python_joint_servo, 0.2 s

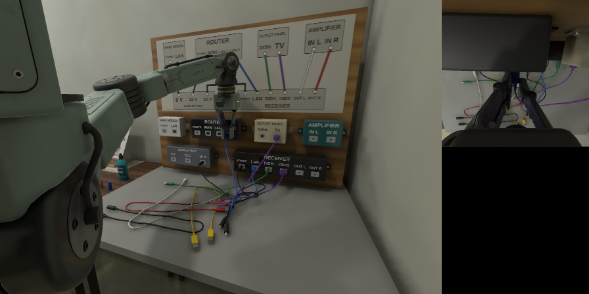R joints -36 105 79 65 -97 -102 -32, 856 25 990, 9 0 -100, 2 -100 0, 14. Torso joints 609. Base. Camera 154 -213 1130, 90 35 -25, 35 -94 -2
arm.servo_j([-0.634, 1.838, 1.379, 1.140, -1.694, -1.780, -0.563])
arm.gripper.move(0.014)
torso.move(0.609)
base.move(0.000, 0.000, 0.000)

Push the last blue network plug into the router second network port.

arm.servo_j([-0.616, 1.836, 1.382, 1.111, -1.685, -1.775, -0.548])
arm.gripper.move(0.004)
